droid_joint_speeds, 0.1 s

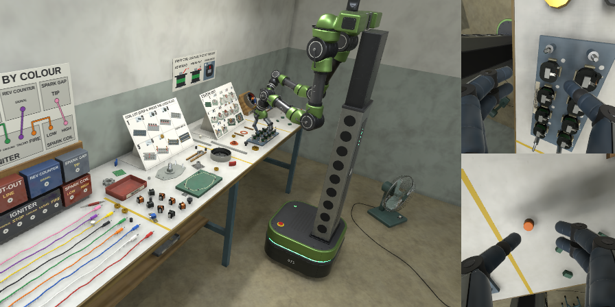R joints 15 14 87 41 -100 95, 548 -269 93, 0 0 -100, -20 -98 0, 44, tips 0 -31 145, 12 30 147, -12 31 147. L joints -17 -10 113 -6 -84 -162, 373 128 78, -34 -1 -94, 94 2 -34, 66, tips 0 42 145, 12 -41 147, -12 -40 146. Torso joints 704. Base. Camera -439 2006 914, 43 -78 -45, -85 -52 9

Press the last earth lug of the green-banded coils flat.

[0.00, -0.01, 0.03, 0.00, -0.01, 0.00, 0.65, 0.000, 0.000, 0.000, 0.000, 0.000, 0.000, 0.000, 0.000, 0.000, 0.02, 0.03, -0.15, 0.00, 0.12, -0.01, 0.48, 0.000, 0.000, 0.000, 0.000, 0.000, 0.000, 0.000, 0.000, 0.000, 0.000, 0.000, 0.000, 0.00]
